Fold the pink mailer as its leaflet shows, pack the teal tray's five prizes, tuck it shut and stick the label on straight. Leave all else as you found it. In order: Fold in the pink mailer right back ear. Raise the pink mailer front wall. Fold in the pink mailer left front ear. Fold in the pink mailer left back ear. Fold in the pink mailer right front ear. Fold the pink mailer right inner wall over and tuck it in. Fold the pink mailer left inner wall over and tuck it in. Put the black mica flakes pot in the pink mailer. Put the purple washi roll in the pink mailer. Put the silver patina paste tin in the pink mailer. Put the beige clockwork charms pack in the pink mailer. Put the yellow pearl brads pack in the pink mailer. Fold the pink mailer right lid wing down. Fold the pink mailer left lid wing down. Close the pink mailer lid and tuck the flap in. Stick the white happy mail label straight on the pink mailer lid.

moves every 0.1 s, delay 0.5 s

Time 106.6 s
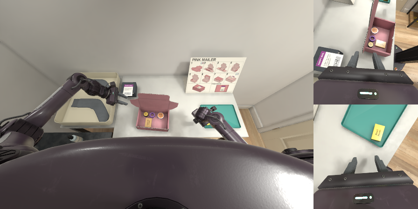C563 R584695315525596515546501411054e596611228 L452665340564577506511499401042e390591267 E500563

hold
hold
hold
R500499500
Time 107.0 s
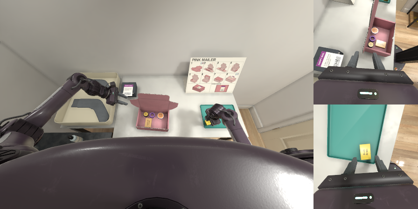C564 R600699315525597505523500403054e590614229 L451666340564577506511499401042e390591267 E500563

R499499500
hold
hold
hold
R506522501
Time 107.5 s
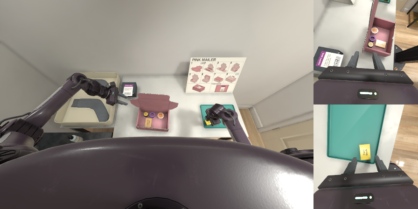C563 R600699315525597506523500403054e591614229 L452666340564577506511499401042e390591267 E500563

R512541503
R511533503
R506515501
R502504499
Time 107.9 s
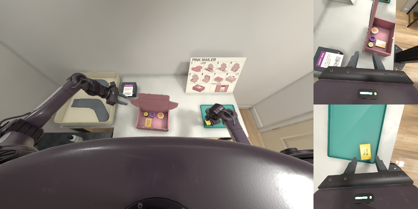C563 R599699315525597506523500403054e591614229 L452666340564577506511499401042e390591267 E500563

hold
hold
R500500499500500500460
R500500500500500500460
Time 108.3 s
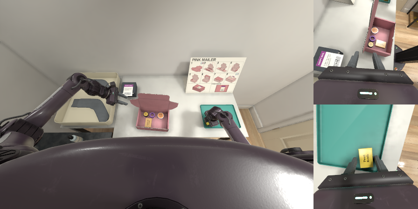C564 R603712316525597505523499403054e591614235 L451666340564577506511499401042e390591266 E500563

R499500500500500500460
hold
R500499498500500500460
R500499498501500500490
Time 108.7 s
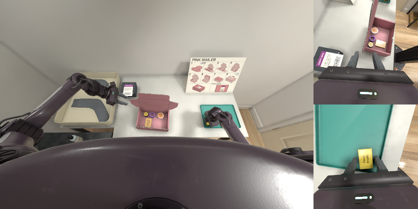C563 R603712316525597506523500403054e592614236 L452665340564577506511499401042e390591267 E500563

R501499499501500500490
R500499499500500500490
hold
hold
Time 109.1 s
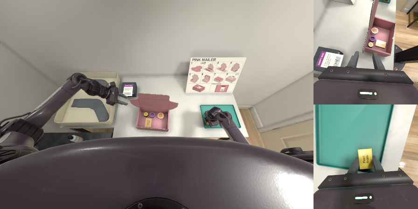C564 R603712316525597506523500403040e592614235 L452666340564577506511499401042e390591267 E500563

hold
hold
hold
R498479499501499497500
R491461499501497495500
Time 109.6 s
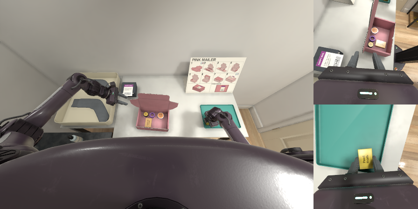C563 R603712316525597506523500403039e592614235 L452666340564577506511499401042e390591267 E500563

R473462498502489496500e510493487
R454474497502481497500e514491494
R441481497501476497500
R436485497501474498500
R434486497501474498500
R434486497502474498500
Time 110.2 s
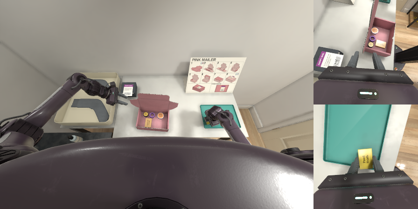C564 R600701316529595509527500404039e594612229 L451666340564577506511499401042e390591267 E500563

R435487496501475499500
R436490496500476500500e494504528
R434494496498477501500e485509528
R435497496497479501500
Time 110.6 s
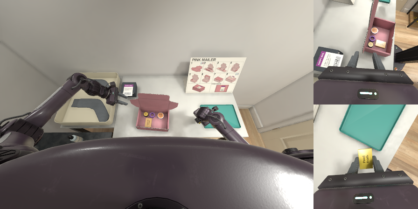C563 R574694315527594521560500420039e600608232 L452666340564577506511499401042e391591267 E500563

R435499496497480501500
R435500496497480502500
R440503496497482502500
R447508496497484501500
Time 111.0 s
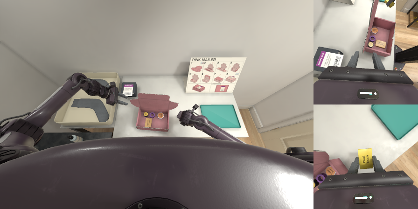C563 R549689315521593530583500444039e601608241 L452665340564577506511499401042e390591267 E500563

R464520498497489501500
R482533499497494502500
R495542500e484500512
R500543500498500501500e484500512
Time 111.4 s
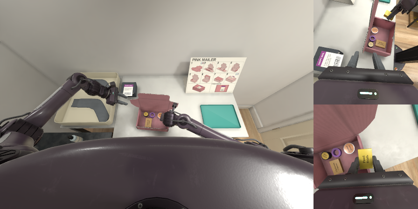C564 R517688314508595530597499476039e586615253 L452665340564577506511499401042e391591267 E500563

R502532500
R502518500500500500514
R502507499501500500507
hold
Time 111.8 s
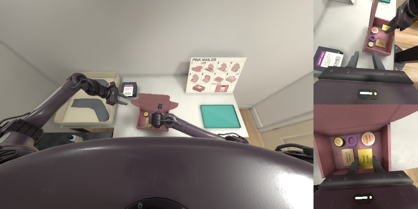C563 R503700313503596527600500490039e576617259 L452666340564577506511499401042e391591267 E500563

hold
hold
hold
hold
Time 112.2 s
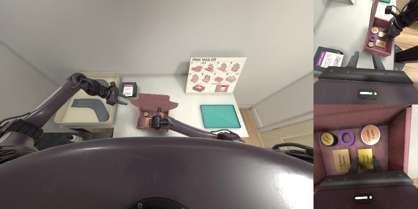C564 R503712314503597526600499490039e572617261 L452665340564577506511499401042e391591266 E500563

hold
hold
hold
hold
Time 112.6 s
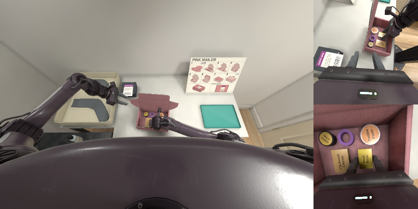C563 R503712314503596526600500490046e572617261 L452665340564577506511499401042e391591267 E500563

R501500499
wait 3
R500475492502500500500
R501451486505500500500
R508445487506500500500
R517452492505500499500
R531460501
R543468508501499500500e531491479
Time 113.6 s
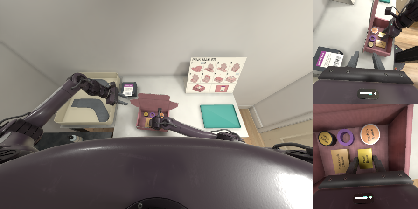C564 R503708312503596527600500490046e575617260 L452666340564577506511499401042e391591266 E500563

R548473512502495500500
R545475514503490501500
R536479515504480503500
R527483516506470505497
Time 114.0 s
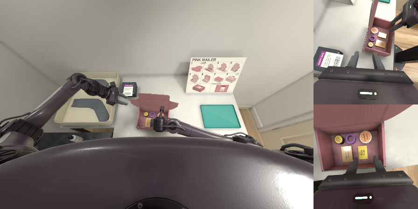C563 R510687310503594534600500490046e588613255 L452665340564577506511499401042e391591267 E500563

R520485518508463506500
R516486519510459507500
R514486519510457507500
R514487519510456507500
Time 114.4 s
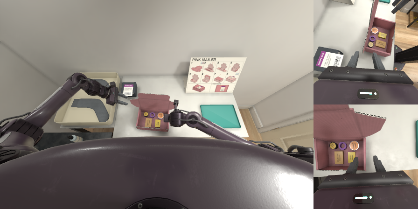C563 R528676316494593537600503507046e603606247 L452665340564577506511499401042e390591267 E500563

R514487519510456508500
R513487517509459508500
R507491510506474505500
hold
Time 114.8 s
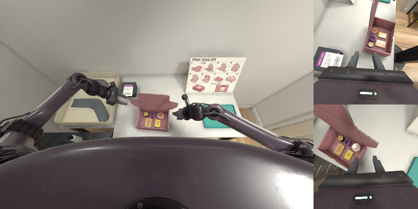C563 R535670324463585537577506563043e617591249 L451665340564577506511499401042e390591267 E500563

R499499498
hold
hold
hold
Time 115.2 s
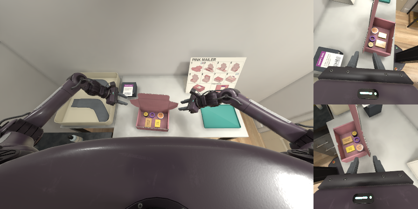C564 R541665331439577519531501595043e618586256 L451665340564577506511499401042e390591266 E500563

R500501501
hold
hold
hold
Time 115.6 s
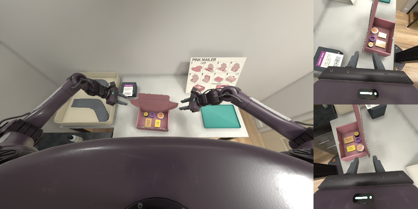C563 R541665331439577519531501595043e618586256 L451665340564577506511499401042e390591267 E500563

R493508500 L507508499
R485517503 L515517500
R483521505 L518521501
R485519505 L516518502
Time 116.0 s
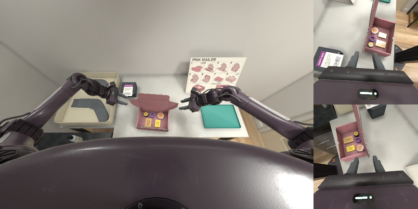C564 R540665331439577519531501595043e618586256 L452665340564577506511499401042e390591266 E500563

R491511502 L510511500
R497503499
hold
R500499497501500500460 L500499498501500500460
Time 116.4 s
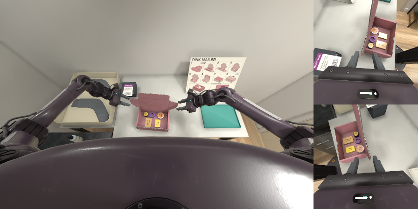C563 R535672333439577519531501595043e613591259 L457672340564577506511499401042e394594268 E500563

R500499499500500500460 L500499499501500500460
R500499500500500500460 L500499500500500500460
L500500500
R500499499500500500468
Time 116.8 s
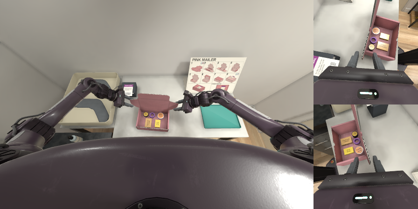C564 R533675333439577519531501595043e611593260 L459674340564577506511499401042e396596269 E500563

L500499498500500500470
hold
hold
hold
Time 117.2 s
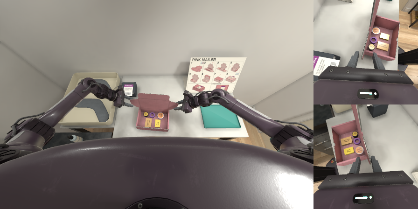C564 R533675333439577519531501595018e611593260 L459675341564577506511499401029e396596269 E500563

hold
hold
hold
hold
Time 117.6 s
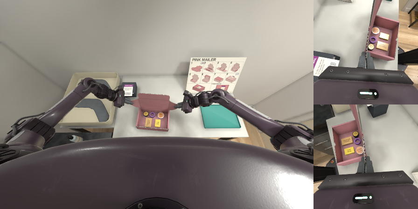C564 R533675333439577519530501595003e611593260 L459675340564577506510499401002e396596269 E500563

R501499499
R501498498 L499498498
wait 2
L499499499500499500500
hold
R501499498500503500500 L500499498500497500500
R498500493500515500500e506499485 L501500492500484500500
R495500487501530500500 L503500486501470501500
R491499482502538500500 L505499481502462500500e488509440
R488499483502540500500 L508499481502460499500
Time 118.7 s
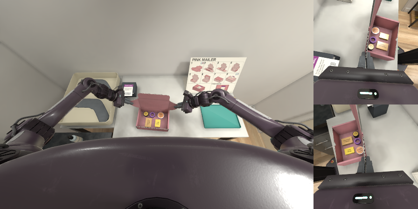C564 R533674333439577519530501595003e611593260 L459674340564577506510499401002e396596269 E500563

R487499488503539501500 L510500486503461499500
R486501491504537502500e471533470 L512501489504463498500
R485502493505534502500e456540465 L512502491505466497500
R486503491506531503500e443541463 L513503490506469496500e540526457
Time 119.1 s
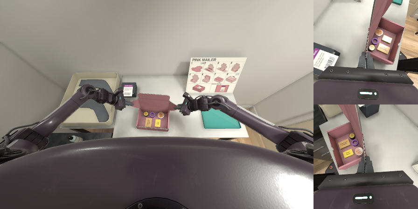C564 R532675329447577537557500582003e614594247 L460675336559577525540500408002e390598249 E500563

R486504489508530504500e432536463 L512504489508471495500e555529453
R487507487513528504500e429528470 L511506486513472493500e557523461
R488510485518525504500 L510509484518475493500e550515472
R492513485522516502500 L506512485522483494500e536508482
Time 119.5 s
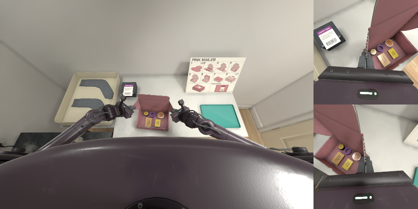C563 R527675326477574563593497537003e602607235 L464675332535574557584503445002e395604231 E500563

R496515486524508500500 L502514487524492495500
R498517487525503499500 L500516488525497497500
R499517488525501498500 L499516489525499498500
R501516491522499497500e455502502 L499514491522501499500
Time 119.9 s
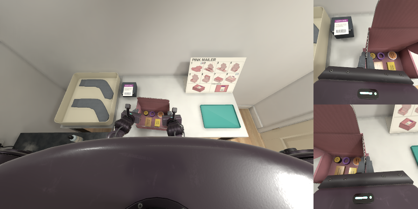C563 R521677322506562578600500493003e574619223 L468677327510562578599500487002e417614215 E500563

R502514493518498496500e451499505 L499512493518502501500
R500510493511499497500e462498508 L500508495511501501500
R499504495504500499500e480498506 L500503497505500500500
Re493499501
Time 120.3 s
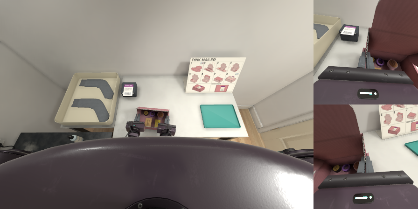C563 R520683317515534593598504483003e564621222 L469683322504534594600495497002e425615213 E500563

hold
hold
hold
L501499500
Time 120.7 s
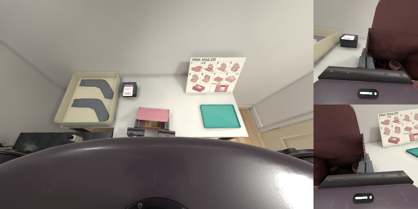C563 R520689314513507599599504487003e545621225 L469689319507507599600497493002e436619217 E500563

hold
hold
R500500499500500500514 L501498499
hold
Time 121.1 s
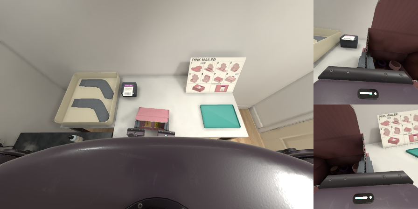C563 R520689314513507599599504486003e545621225 L469689319507507600600497493002e436619218 E500563

hold
hold
hold
hold
R501499498
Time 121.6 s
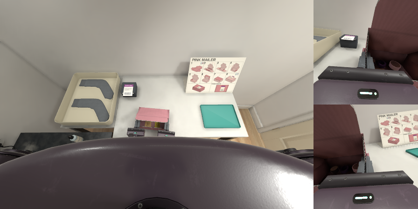C563 R520689314513507599599504486003e545621225 L469689319507507599600497493002e436619218 E500563

R499497483
R496494462500499500511e504494470
R499489463498495495500e527494463
R504483479494489488500
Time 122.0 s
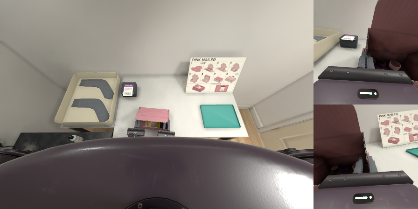C563 R520689314513507599599504486017e545621225 L469689319507507599600496493002e436619218 E500563

R506480490491485485500
R506479493490483484513
R506475494488481481500
R506471494487478478510
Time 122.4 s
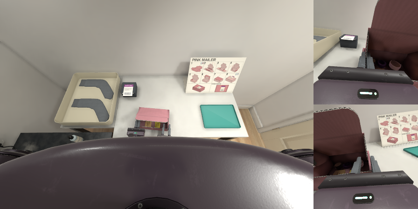C563 R519687303511509599599500489028e550619215 L469689319507507600600497493002e437619217 E500563

R503468497485475476500
R498465502483472473506
R487465510483470471500
R475467519483470471500e516494531
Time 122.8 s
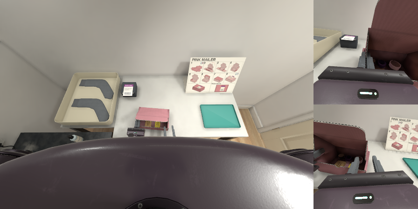C563 R521677299490525596596475516041e581613211 L469689319507507600600497494002e436619218 E500563

R469471523484473474505e492512525
R470476521487478478500e475524520
R472480519489481481500e455535509
R472490517491486485500e447535510
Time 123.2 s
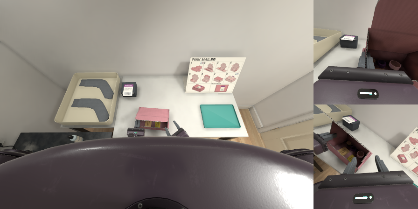C563 R519663300470556577564452560056e607601222 L468689319507507600600497494002e435619218 E500563

R469506514495493491500
R471517506496497497500
R485524495495499499500 L500500500500500499500
R495526489493501499500 L501499499
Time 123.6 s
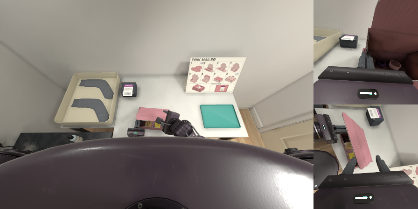C563 R507653309471581551520453586061e597610230 L469689319506508599600497494002e436619217 E500563

R499527489493501499500
R500527493494501499497
R500527499495501499500
R500525503496501499491
